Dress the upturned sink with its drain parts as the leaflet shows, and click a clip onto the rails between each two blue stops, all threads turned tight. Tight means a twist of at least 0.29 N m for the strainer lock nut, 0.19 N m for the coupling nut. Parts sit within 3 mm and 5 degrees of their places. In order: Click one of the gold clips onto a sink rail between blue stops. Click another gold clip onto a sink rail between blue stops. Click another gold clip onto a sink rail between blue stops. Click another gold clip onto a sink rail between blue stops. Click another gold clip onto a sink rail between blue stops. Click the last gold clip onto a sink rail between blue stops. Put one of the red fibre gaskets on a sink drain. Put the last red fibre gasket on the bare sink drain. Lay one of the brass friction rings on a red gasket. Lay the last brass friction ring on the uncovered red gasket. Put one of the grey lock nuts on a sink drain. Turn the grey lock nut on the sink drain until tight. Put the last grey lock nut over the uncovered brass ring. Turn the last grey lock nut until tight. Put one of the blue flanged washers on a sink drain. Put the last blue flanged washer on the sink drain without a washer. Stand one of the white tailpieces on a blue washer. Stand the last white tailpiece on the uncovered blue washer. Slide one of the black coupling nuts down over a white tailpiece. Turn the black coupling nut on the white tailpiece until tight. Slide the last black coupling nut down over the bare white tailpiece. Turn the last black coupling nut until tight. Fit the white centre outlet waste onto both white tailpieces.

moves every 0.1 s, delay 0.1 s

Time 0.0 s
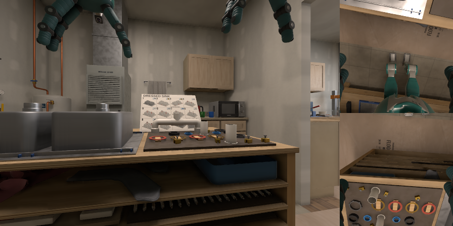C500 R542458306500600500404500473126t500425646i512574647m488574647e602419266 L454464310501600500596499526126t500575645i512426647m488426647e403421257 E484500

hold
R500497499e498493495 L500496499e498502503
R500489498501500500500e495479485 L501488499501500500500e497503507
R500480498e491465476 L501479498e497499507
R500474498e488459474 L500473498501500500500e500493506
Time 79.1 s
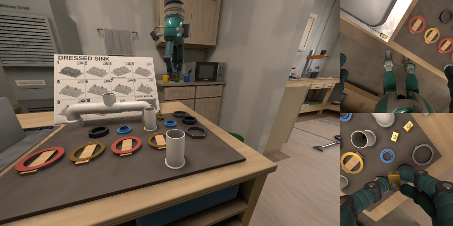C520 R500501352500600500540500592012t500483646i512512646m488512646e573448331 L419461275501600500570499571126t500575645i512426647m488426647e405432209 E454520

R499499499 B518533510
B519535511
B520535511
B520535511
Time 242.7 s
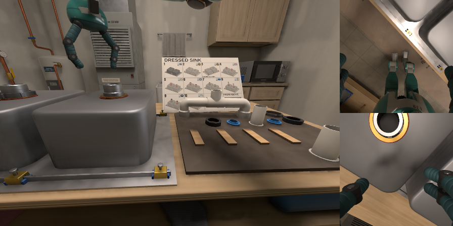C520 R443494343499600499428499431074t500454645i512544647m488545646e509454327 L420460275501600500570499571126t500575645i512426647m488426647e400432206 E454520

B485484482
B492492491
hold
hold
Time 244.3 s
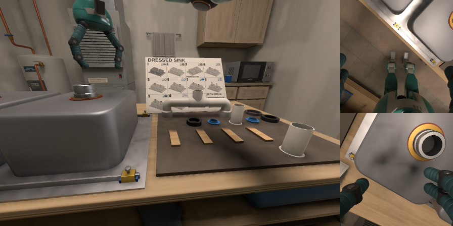C520 R447494344500600500428499431074t500454645i512544647m488545646e517455329 L419461275501600500570499571126t500575645i512426647m488426647e403432208 E454520

R550503511
R558504513
R562506513
R563507513500499500500
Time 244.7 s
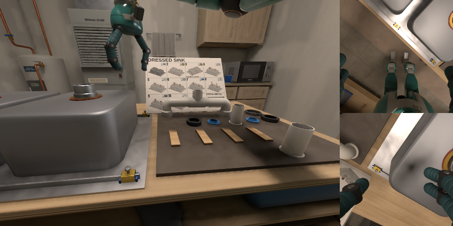C520 R470496349499600500428499431074t500454645i512544647m488545646e538456335 L419461275501600500570499571126t500575645i512426647m488426647e403432208 E454520

R563508513
R562508513
R562510513500500499500
R562511513
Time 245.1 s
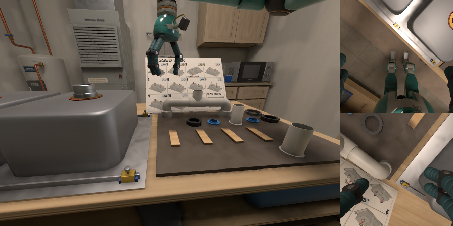C520 R498500354499600500428499430074t500454645i512544647m488545646e565455334 L419461275501600500570499571126t500575645i512426647m488426647e403432208 E454520

R562512513500499499500
R561514513
R561515513
R561515513
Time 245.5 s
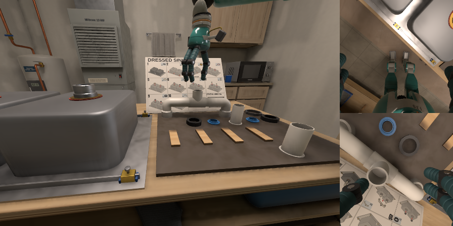C520 R525505360500600500429500430074t500454645i512544647m488545646e588450324 L419461275501600500570499571126t500575645i512426647m488426647e403432208 E454520

R560516513500499500500
R560518513
R560519513
R560520513e513492483
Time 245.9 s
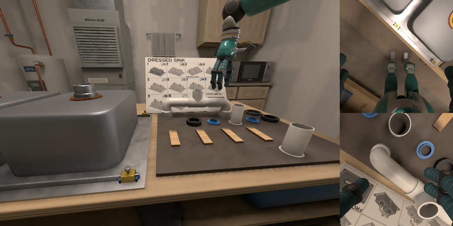C520 R553513365499600500429499429074t500454645i512544647m488545646e601442312 L419461275501600500570499571126t500575645i512426647m488426647e403432208 E454520

R559520514
R558521513
R555524511
R548525510
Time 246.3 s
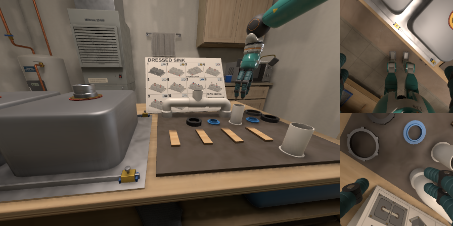C520 R579522371499600500429499429074t500454645i512544647m488545646e605439305 L419461275501600500570499571126t500575645i512426647m488426647e403432208 E454520

R537524509
R526521506
R514516503
R506511501
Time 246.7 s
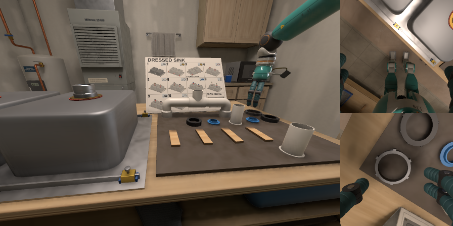C520 R594532374499600500429499429074t500454645i512544647m488545646e605441307 L419461275501600500570499571126t500575645i512426647m488426647e403432208 E454520

R502506500
R500502500
hold
hold
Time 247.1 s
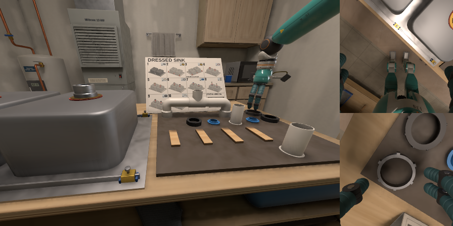C520 R595534374500600500429500429074t500454645i512544647m488545646e604442308 L419461275501600500570499571126t500575645i512426647m488426647e403432208 E454520

hold
hold
hold
R499500500
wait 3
R500502500500502500500
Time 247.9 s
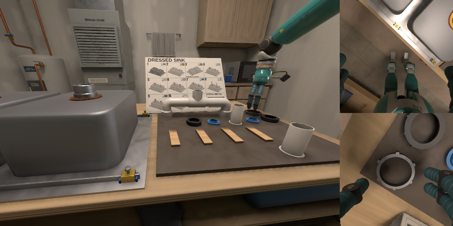C520 R594534374500600500429500429074t500454645i512544647m488545646e604442308 L419461275501600500570499571126t500575645i512426647m488426647e403432208 E454520

R501505500500506500500
R501510500500508500500
R501513500500508500500
R501514500500506500500
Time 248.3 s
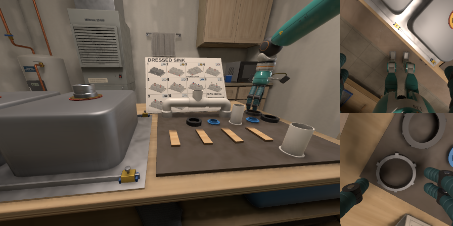C520 R595536374500600500424500435074t500454645i512544647m488545646e604443309 L419461275501600500570499571126t500575645i512426647m488426647e403432208 E454520

R500512500500503500500
R500508500500501500500
R500504499
hold
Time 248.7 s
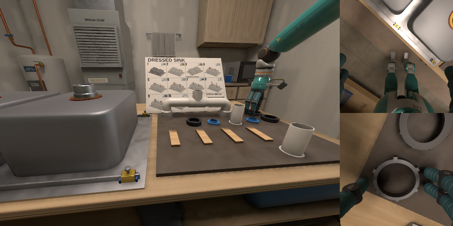C520 R595541374500600500421500439074t500454645i512544647m488545646e603444310 L419461275501600500570499571126t500575645i512426647m488426647e403432208 E454520

hold
Rt500505500i500496500m500495500
Ri500495500
Rt500505500m500494500
Rt500505500i500495500m500495500
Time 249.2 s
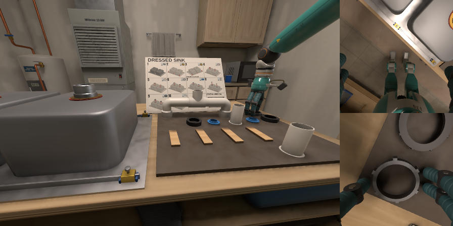C520 R595542374500600500421500439068t500457645i512542647m488542646e603444311 L419461275501600500570499571126t500575645i512426647m488426647e403432208 E454520

Rt500505500i500495500m500495500
Rt500505500i500495500m500495500
Rt500499500i500500499m500495500
Rt500502500i500498500m500499500
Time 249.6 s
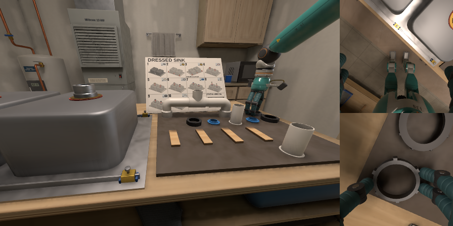C520 R595542374500600500421500439059t500461645i512538647m488537646e603444311 L419461275501600500570499571126t500575645i512426647m488426647e403432208 E454520

Rt500506499i500495499m500497500
Rt500512498i500492499m500495499
Rt500513498i500491499m500493499
Ri500490499m500491499
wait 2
R500499500
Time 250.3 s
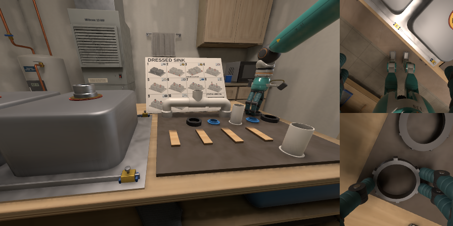C520 R595542374500600500421500439057t500463645i512537647m488536646e603444311 L419461275501600500570499571126t500575645i512426647m488426647e403432208 E454520

R500496500
R498491500
R495487498500498500500
R486482495500494500500
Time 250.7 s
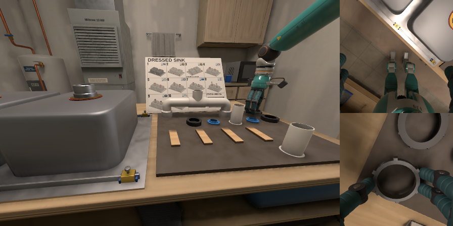C520 R594539373500600500421500439057t500463645i512537647m488536646e603444310 L419461275501600500570499571126t500575645i512426647m488426647e403432208 E454520

R476477493500488500500
R464473489500480500500
R456471486500472500500
R451471484500464500500e503498496
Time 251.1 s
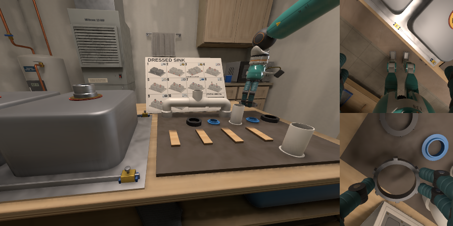C520 R582529370500600500438500422057t500463645i512537647m488536646e604440306 L419461275501600500570499571126t500575645i512426647m488426647e403432208 E454520

R449472483500459500500e501502500
R449476484500456500500e497504505
R452480484500454500500e494506510
R454481485500453500500
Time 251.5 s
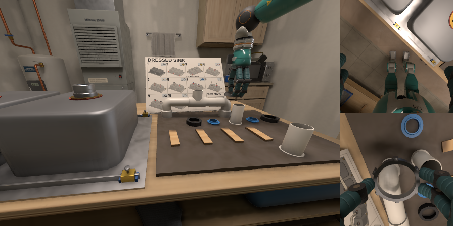C520 R559517363500600500497500400057t500463645i512537647m488536646e604439306 L419461275501600500570499571126t500575645i512426647m488426647e403431208 E454520

R456484486500453500500
R457488486500453500500
R458488487500452500500
R460490487500452500500
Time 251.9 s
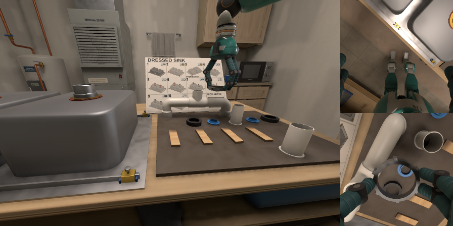C520 R540511357500600501564500423057t500463645i512537647m488536646e600443312 L419461275501600500570499571126t500575645i512426647m488426647e403432208 E454520

R461491487500453500500
R461492488500453500500
R461494488500453501500
R461494488500453501500
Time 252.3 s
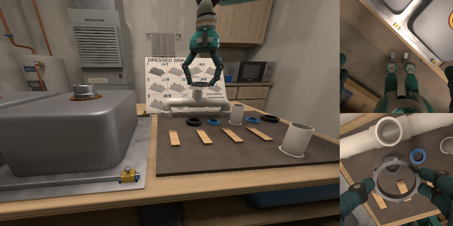C520 R522507351500600501599500485057t500463645i512537647m488536646e592448321 L419461275501600500570499571126t500575645i512426647m488426647e403432208 E454520

R462494487500453500500e471508518
R461494487500453500500
R461493488500452500500
R460493488500452500500
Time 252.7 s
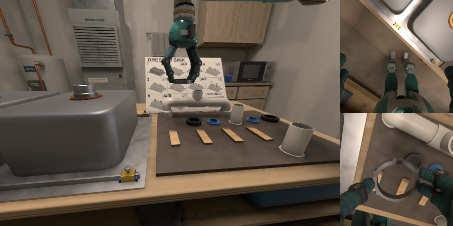C520 R505504346500600500584500555057t500463645i512537647m488536646e579452329 L419461275501600500570499571126t500575645i512426647m488426647e403432208 E454520

R459493487500453501500
R458493486500453501500
R457493486501452500500e457504507
R455493486501452500500e454502504
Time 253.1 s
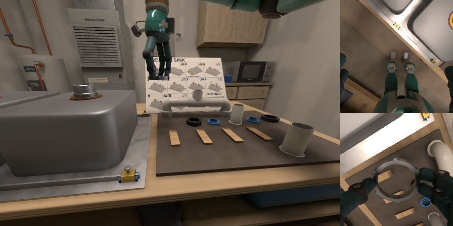C520 R486501340500600500526500597057t500463645i512537647m488536646e562457335 L419461275501600500570499571126t500575645i512426647m488426647e403431208 E454520

R453493485500453501500
R450494484500453500500
R446493483501455501500
R447496482501460501500e448492489
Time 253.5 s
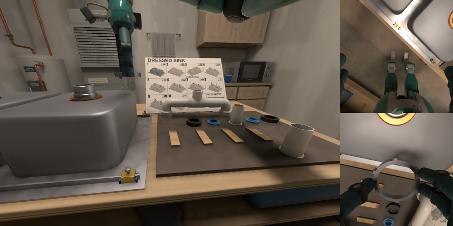C520 R464498334500600500456500590057t500463645i512537647m488536646e540458336 L419461275501600500570499571126t500575645i512426647m488426647e403432208 E454520

R450500483500466500500e452490486
R459502487500475500500
R470506491500483501500
R483506495501491501500
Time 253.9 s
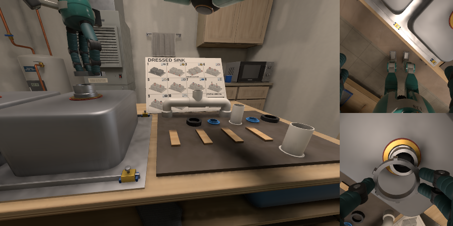C520 R444499327501600499421501561057t500463645i512537647m488536646e519456330 L419461275501600500570499571126t500575645i512426647m488426647e403432208 E454520

R493507498501497501500
R498504499
hold
hold
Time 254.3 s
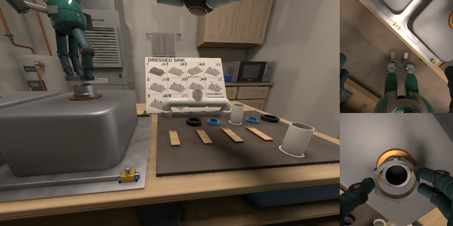C520 R441501326500600500418500557057t500463645i512537647m488536646e514457328 L419461275501600500570499571126t500575645i512426647m488426647e403432208 E454520

R500501500
R500503500
R500506499
R500509499
R500512500
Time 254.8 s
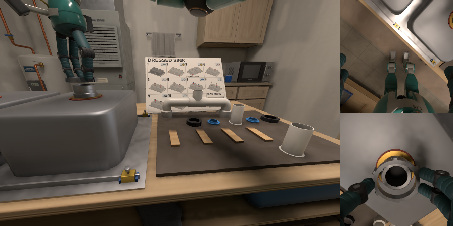C520 R441502326500600500418499557057t500463645i512537647m488536646e514458329 L419461275501600500570499571126t500575645i512426647m488426647e403432208 E454520

R500512500
R500510500
R500509500
R500507500
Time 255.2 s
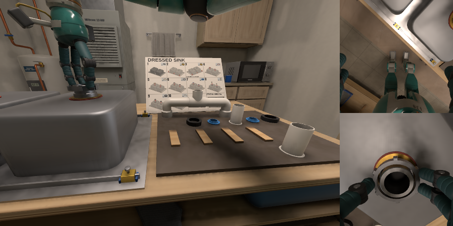C520 R441507326500600500418499557057t500463645i512537647m488536646e515460329 L419461275501600500570499571126t500575645i512426647m488426647e403432208 E454520

R500505500
hold
R500502500
hold
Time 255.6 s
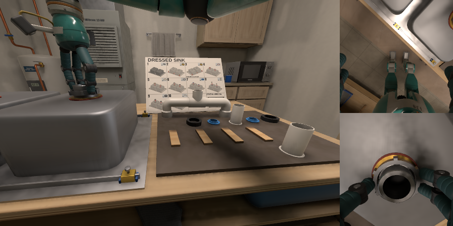C520 R441509326499600500418499557057t500463645i512537647m488536646e515461329 L419461275501600500570499571126t500575645i512426647m488426647e403432208 E454520

hold
R500501500499524499500
R500501500499548499500
R499502500499557500500
R500502500499559500500
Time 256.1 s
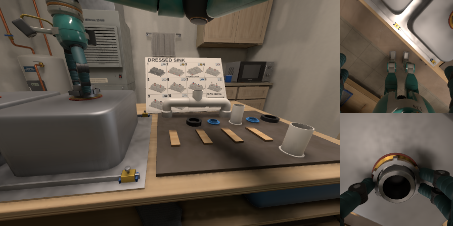C520 R441509326500600500442500581057t500463645i512537647m488536646e515461329 L419461275501600500570499571126t500575645i512426647m488426647e403432208 E454520

R500501500499559499500
R499501500499559499500
R499502499499559499500
R500501499499559500500
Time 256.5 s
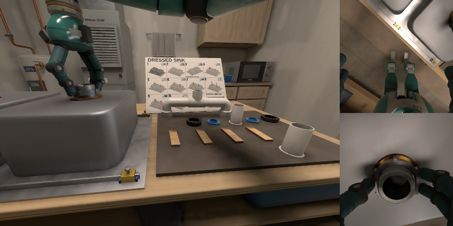C520 R441509326500600500526500597057t500463645i512537647m488536646e515461329 L419461275501600500570499571126t500575645i512426647m488426647e403432208 E454520

R500501499499559500500
R500502499499558500500
R499502499499558499500
R499501499499558499500
